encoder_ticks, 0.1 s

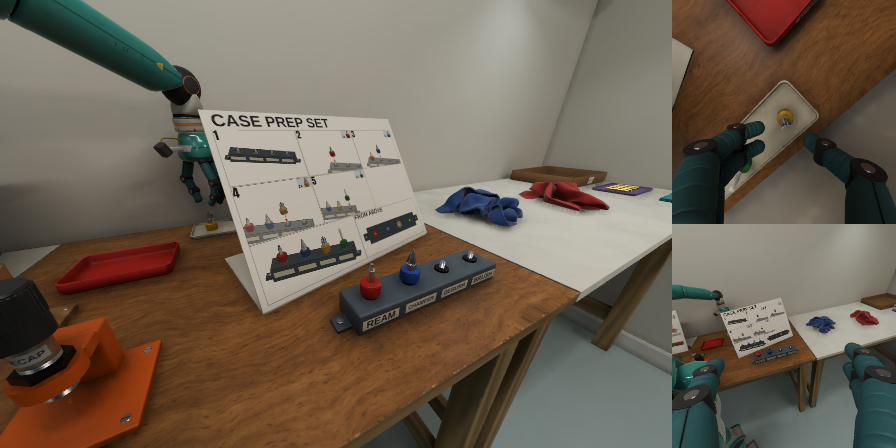R joints 34 61 52 138 -64 92 -72, 277 -248 430, 57 74 -35, 78 -62 -4, 126, tips 0 -75 146, 12 74 147, -12 74 147. L joints 85 98 -104 71 -64 68 92, 376 647 87, 0 0 -100, -32 95 0, 41, tips 0 30 145, 12 -29 146, -12 -29 147. Torso joints 483. Head 41 22. Camera 179 60 236, 70 60 -38, 65 -76 0
2431,2739,2642,3618,1323,3093,1234,126,0,-75,146,12,74,147,-12,74,147,3011,3169,865,2859,1316,2820,3092,41,0,30,145,12,-29,146,-12,-29,147,483,2510,2303

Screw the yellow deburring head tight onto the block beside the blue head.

2431,2739,2641,3619,1322,3092,1234,126,0,-75,146,12,74,147,-12,74,147,2991,3160,861,2857,1324,2796,3088,41,0,29,145,12,-29,146,-12,-30,146,483,2509,2303
